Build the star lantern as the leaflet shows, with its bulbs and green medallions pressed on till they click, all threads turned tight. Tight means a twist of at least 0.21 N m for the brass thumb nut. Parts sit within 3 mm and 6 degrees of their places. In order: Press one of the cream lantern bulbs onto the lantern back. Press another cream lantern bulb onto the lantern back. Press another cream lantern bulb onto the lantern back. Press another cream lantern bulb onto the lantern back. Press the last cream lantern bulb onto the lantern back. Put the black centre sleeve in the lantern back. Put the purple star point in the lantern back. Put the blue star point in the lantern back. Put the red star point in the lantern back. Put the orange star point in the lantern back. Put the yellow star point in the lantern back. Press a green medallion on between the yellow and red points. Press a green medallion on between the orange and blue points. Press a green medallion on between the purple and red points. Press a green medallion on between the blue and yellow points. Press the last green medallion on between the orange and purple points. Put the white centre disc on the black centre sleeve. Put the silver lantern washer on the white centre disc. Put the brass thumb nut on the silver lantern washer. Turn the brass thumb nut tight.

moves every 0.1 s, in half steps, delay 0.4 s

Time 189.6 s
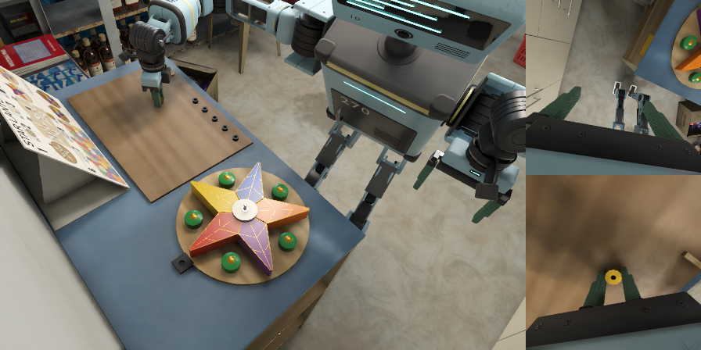C552 R438693464500600500504500600026e477637531 L602638348499600499420500560110e675607335

R520466468500492500500
R537472443500482500500
R555476419500472500500
R567480402502466499500e466486441 Le500500500
R570480394500464500500e464482428
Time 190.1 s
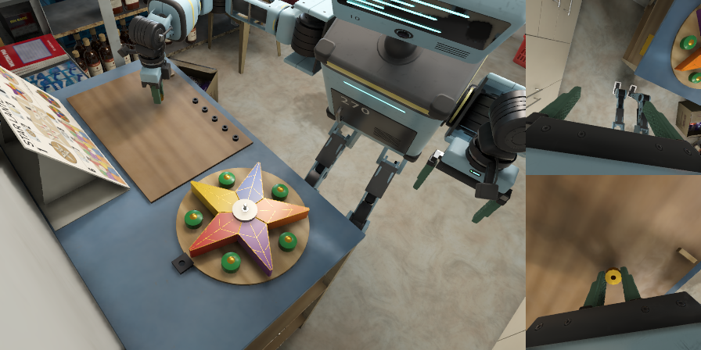C552 R439688463500600499503501600026e477636530 L602638348499600499420500560110e675607335

R571478393500462500500e467480420
R572482395499462498500e470480412
R571480393499462498500e473476405
R571480393499462498500
R572480395500462500500
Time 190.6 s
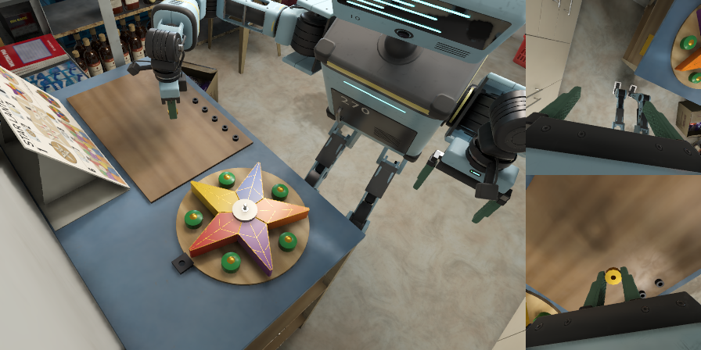C552 R455682439499600500475500597026e470633517 L602638348499600499420500560110e675607334

R572480395500462500500
R574480394497462499500e502478386
R574482394497462499500e511476387
R572480395500462500500
R572480395500462500500
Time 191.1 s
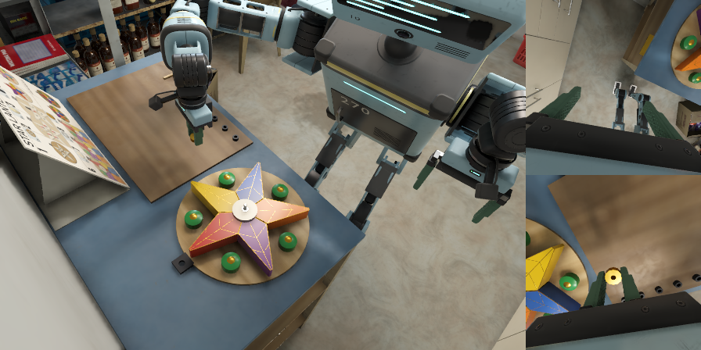C552 R474677412500600501443499582026e463628490 L602638348500600499420500560110e675607334

R570480396497464499500
R569482397497464499500
R562488411500468500500e547490407
R549498430500478500500e542490429
R530510455498488501500
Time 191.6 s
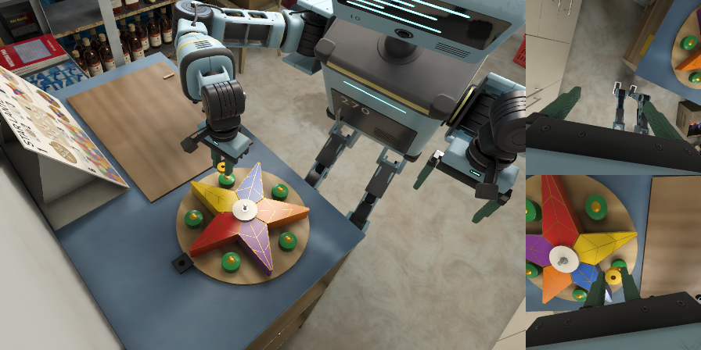C552 R494672383500600500418500557026e467623459 L602638348500600499420500560110e675607334

R511520481
R501518497
R499514503
R498506501
hold
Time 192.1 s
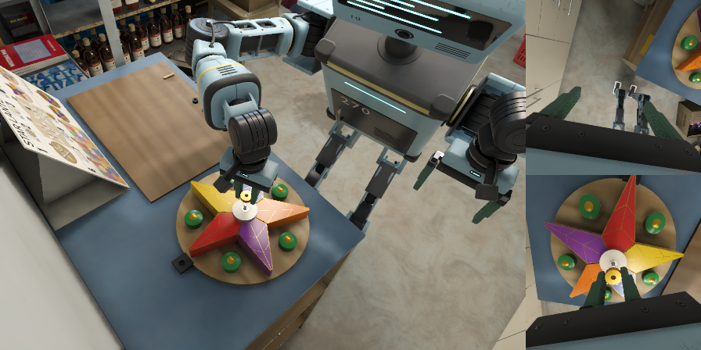C552 R507671365500600500408500538026e478621436 L602639348499600499420500560110e675607334

hold
hold
R498508501
R498514501
R498512501
hold
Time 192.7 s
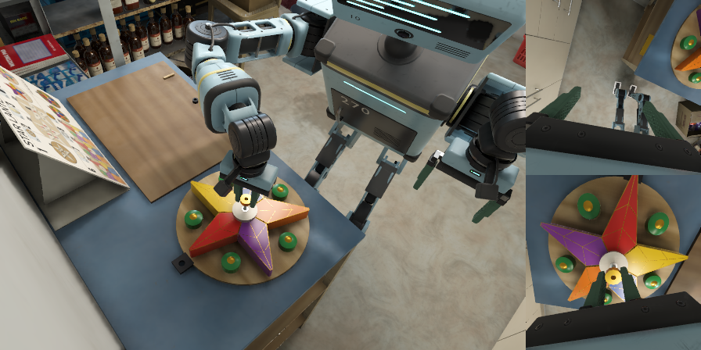C552 R507673365500600500408500538026e478622436 L602638348499600499420500560110e675607334

hold
R501500502
hold
R500500500
hold
R502502499
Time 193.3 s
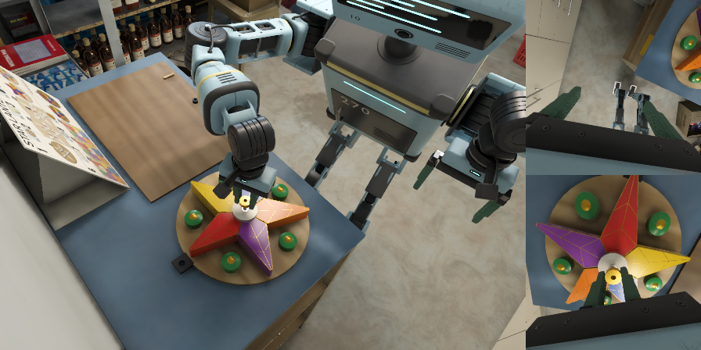C552 R506675365500600500408500538026e477624436 L602638348499600499420500560110e675607334

R502504499
R500506500
R500508500
R500510500
R500512500
R499512498
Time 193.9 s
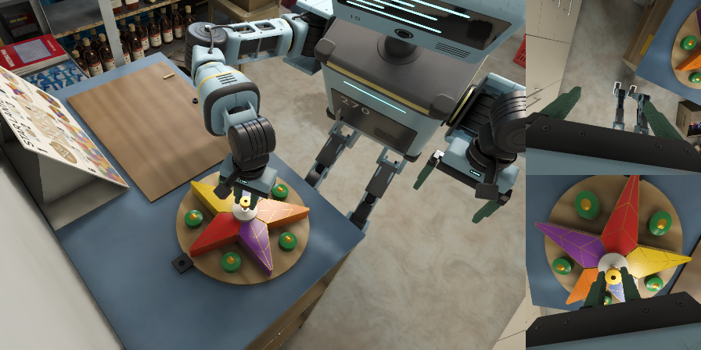C552 R507676365500600500408500538026e477624436 L602638348499600499420500560110e675607334

R499510498
R500510500
R500510500
R500500500
hold
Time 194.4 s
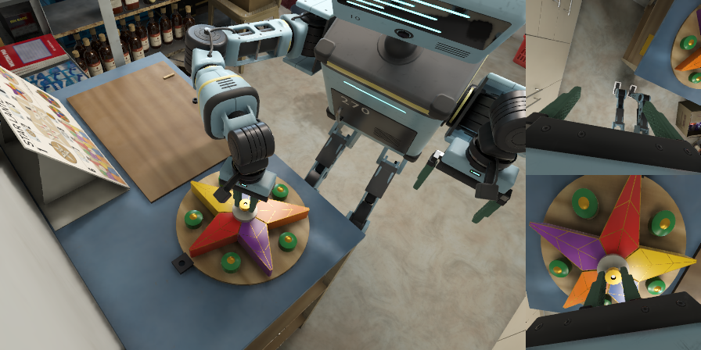C552 R506679365500600500408500538026e477625436 L602638348499600499420500560110e675607334

hold
hold
hold
hold
R500500500500522500500
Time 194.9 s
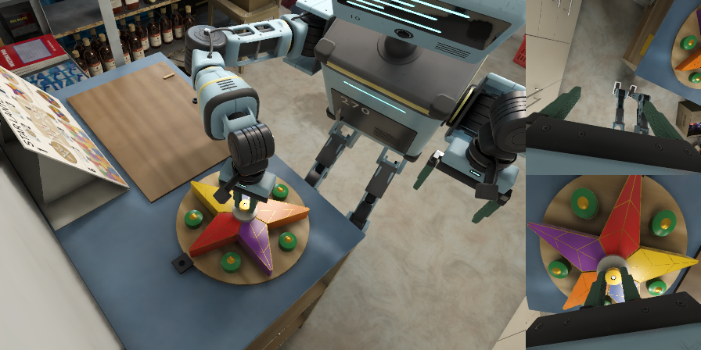C552 R506680365500600500408500539025e477626436 L602638348499600499420500560110e675607334

R500500500500550500500
R500502500500576500500
R500502500500594500500
R500502500500602500500
R500502500500604500500e501486497
R500502500501606502500
R500502500501606502500
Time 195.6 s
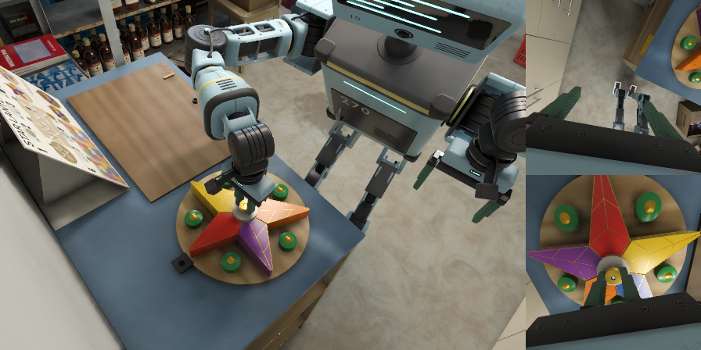C552 R506680365500600500432500573025e477626436 L602638348499600499420500560110e675607334

R500502500500604500500
R500502500500604500500
R500502500500606500500
R499502498500606500500e504488498
R499502498500604500500
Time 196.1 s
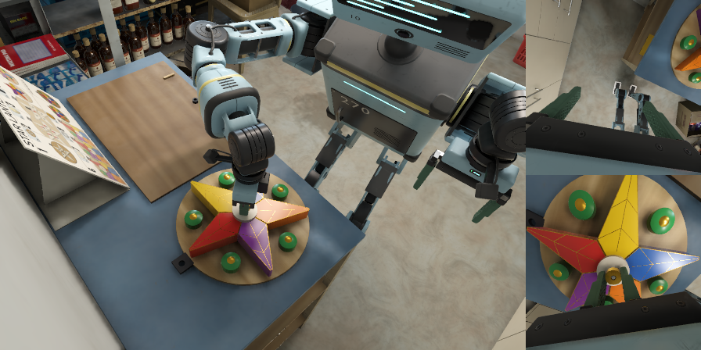C552 R506680365500600500522500598025e478623436 L602638348499600499420500560110e675607334

R499502498500606500500
R499502498500606500500
R499502498500604500500
R499502498500604500500e504488498
R499502498500606500500
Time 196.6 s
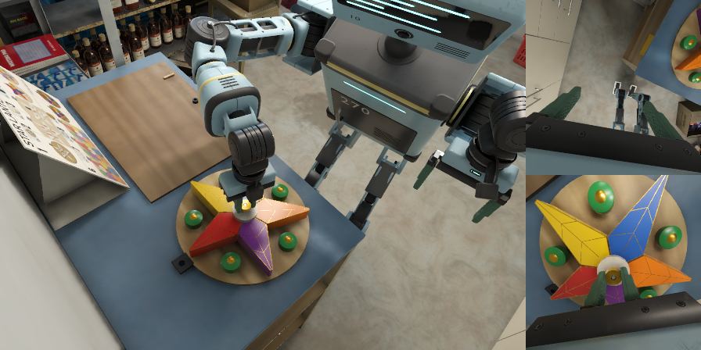C552 R506680365500600500593500537025e478621437 L602638348499600499420500560110e675607334

R499502498500606500500
R499502498500604500500
R499502498500606500500e504484500
R499500498500606500500
R499500498500606500500
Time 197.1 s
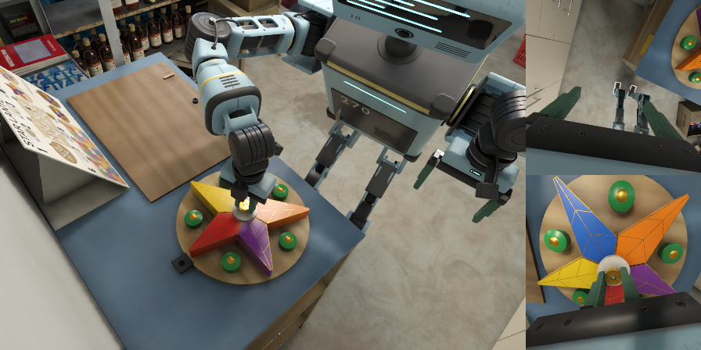C552 R507680365500600500583500444025e478619437 L602638348499600499420500560110e675607334

R499500498500604500500
R499500498500604500500
R499500498498602501500
R499500498498586501500
R499500498500564500500e504488500
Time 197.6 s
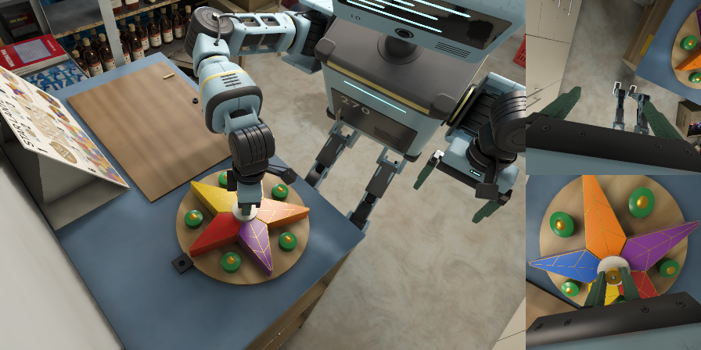C552 R507680365500600500500500400025e479615437 L602638348499600499420500560110e675607334

R499500498500536500500
hold
hold
hold
R499500498500478500512
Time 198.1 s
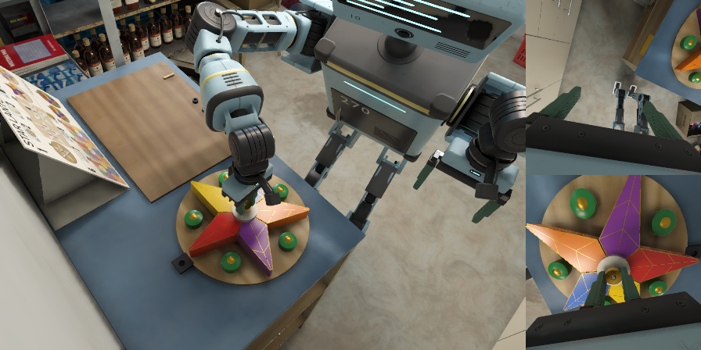C552 R507680365500600500431500427025e480613436 L602638348499600499420500560110e675607334

R499500498500452500500
R499500498500426500500
R500500500500410500500
R499498503500418500500
R499498503500440500500
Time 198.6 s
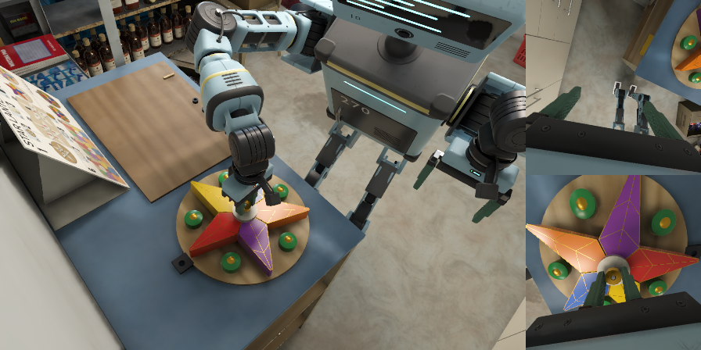C552 R506680365500600500437500422035e481613436 L602638348499600499420500560110e675607334

R500500500500466500500
Re504492498
hold
hold
R500502500500502500463
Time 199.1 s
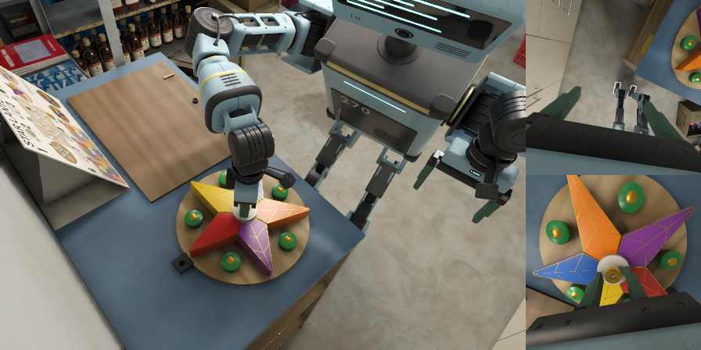C552 R506680365500600500498500400037e479616437 L602638348499600499420500560110e675607334

hold
R500500500500500500500
hold
hold
R499500498498506501500
